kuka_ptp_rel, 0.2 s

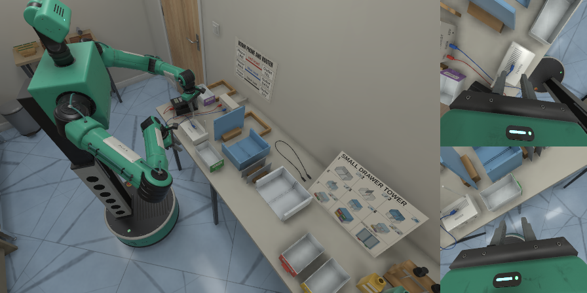R joints 72 49 -106 139 -151 84 99, 427 -176 242, 50 0 -87, -1 -100 0, 34. L joints 51 29 -60 105 -125 100 12, 554 100 246, 9 -6 -99, -77 -64 -3, 32. Torso joints 877. Base. Camera 471 -987 1190, 13 62 -77, 97 -23 -2

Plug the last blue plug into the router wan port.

R: PTP_REL {A1 0.00, A2 0.10, A3 -0.01, A4 0.03, A5 -0.03, A6 -0.08, A7 -0.03}
L: PTP_REL {A1 -0.21, A2 -0.10, A3 -0.37, A4 -0.56, A5 0.08, A6 -0.26, A7 -0.66}
